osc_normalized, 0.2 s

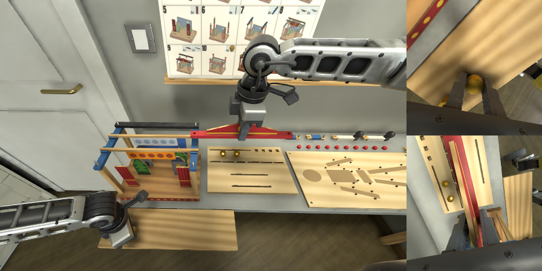R 415 -155 273, 0 0 -100, -99 13 0, 19. L 266 207 17, 0 1 -100, -90 -44 -1, 26. Base. Head -7 47. Camera 119 -10 596, 68 -8 -73, -12 -99 0

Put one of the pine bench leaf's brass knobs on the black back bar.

[-0.042, 0.303, 0.077, 0.001, -0.006, -0.009, 0.80, 0.000, 0.001, 0.061, 0.000, 0.000, 0.000, 0.64, 0.000, 0.000, 0.000, 0.000, 0.000]
